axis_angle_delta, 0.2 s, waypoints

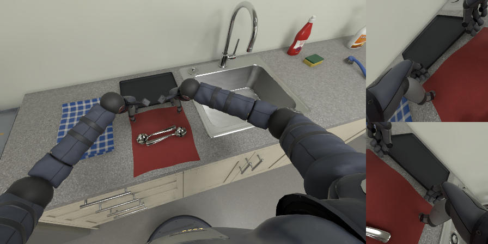R 627 -111 27, 0 0 -100, 98 19 0, 38, tips 15 20 124, 21 74 126, 4 74 125, -12 74 122, -28 76 109. L 625 85 28, 0 0 -100, -99 16 0, 38, tips 15 -20 124, 21 -73 125, 4 -73 125, -12 -74 122, -28 -76 109. Base. Head -14 54. Camera 121 -18 616, 57 -14 -81, -24 -97 0

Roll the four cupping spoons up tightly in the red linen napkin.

right position: 0.0 0.0 -1.2; rotation: 0.25 -0.77 -0.59 0.1; gripper: 3.8; thumb: 0.0 -0.1 0.0; index: 0.0 0.0 -0.1; middle: 0.0 0.1 0.0; ring: 0.0 0.0 0.0; little: 0.0 0.0 0.0
left position: 0.1 0.0 -1.2; rotation: -0.68 -0.73 -0.01 0.1; gripper: 3.8; thumb: 0.0 0.0 0.0; index: 0.0 0.0 0.0; middle: 0.0 -0.1 0.0; ring: 0.0 0.0 0.0; little: 0.0 0.0 0.0
base: 0.0 0.0 0.0
head: 0.1 0.0
